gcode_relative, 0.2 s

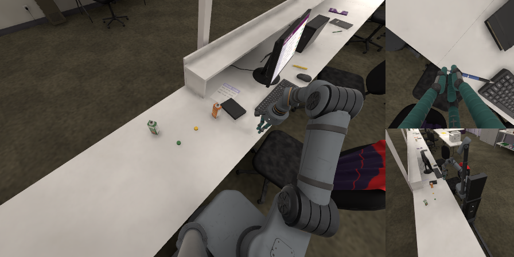R 584 258 61, 1 5 -100, 9 99 5, 14. Base. Head 47 59. Camera -14 218 803, 35 38 -86, 73 -68 0

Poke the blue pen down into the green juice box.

G91 G1 X-9.7 Y31.2 Z48.4 A9.2 B2.6 C-12.8 S0.5
